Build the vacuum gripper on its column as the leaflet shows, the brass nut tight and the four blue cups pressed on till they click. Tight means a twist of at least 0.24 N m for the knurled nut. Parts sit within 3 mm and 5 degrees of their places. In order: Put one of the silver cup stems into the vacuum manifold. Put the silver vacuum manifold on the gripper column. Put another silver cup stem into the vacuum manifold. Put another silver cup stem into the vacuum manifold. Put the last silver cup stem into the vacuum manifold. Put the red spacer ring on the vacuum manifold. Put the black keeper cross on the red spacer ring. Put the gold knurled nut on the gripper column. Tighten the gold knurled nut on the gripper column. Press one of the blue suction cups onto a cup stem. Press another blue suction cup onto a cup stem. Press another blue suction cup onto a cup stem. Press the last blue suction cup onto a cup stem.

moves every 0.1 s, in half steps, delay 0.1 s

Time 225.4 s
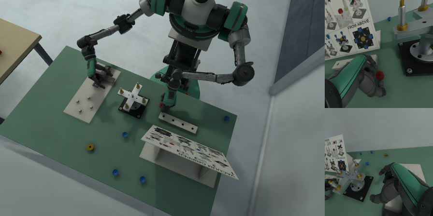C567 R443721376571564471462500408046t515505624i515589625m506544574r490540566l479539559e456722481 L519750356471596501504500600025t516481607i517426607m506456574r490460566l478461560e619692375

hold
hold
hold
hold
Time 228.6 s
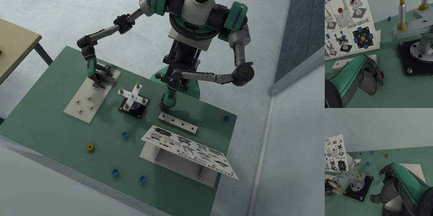C567 R443721376571564471462500408046t515505624i515589625m506544574r490540566l479539559e456722481 L519750356471596501502500600000t518461606i520448607m506456571r490460564l479461557e618692375

L501494503500472500500t499517500i497481500m500500502
L501494503500468500500t499511500m500500502
L501494503500466500500t500505499i499495499
L501492503500466500500i500498500
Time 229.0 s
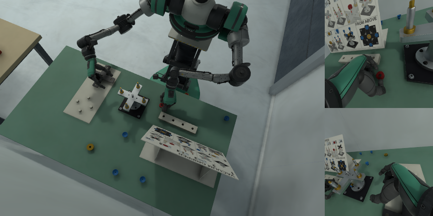C567 R443721376571564471462500408046t515505624i515589625m506544574r490540566l479539559e456722481 L520749356471596495482500598022t516479607i517427607m506456574r490460566l479461559e613694375

L501492503500464500500t500501499e463500503
L502492504500464500500
L502492504498466499500
L502494504500470500500
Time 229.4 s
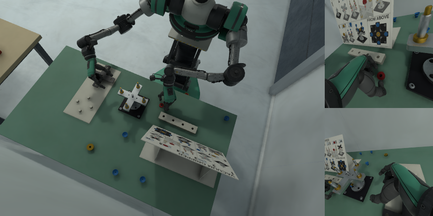C567 R443721376571564471462500408046t515505624i515589625m506544574r490540566l479539559e456722481 L520747356473596488458500591024t517480606i517426608m506456575r490460566l479461559e606694376

L502496504500474500500
L503498502500482500500
hold
hold
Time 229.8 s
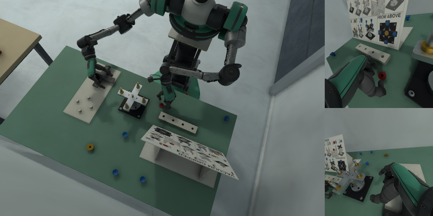C567 R443721376571564471462500408046t515505624i515589625m506544574r490540566l479539559e456722481 L520747356475596484444500583024t517480606i517426608m506456575r490460566l479461559e602696377

hold
hold
L498498499
L495500497
L493504496501500498500
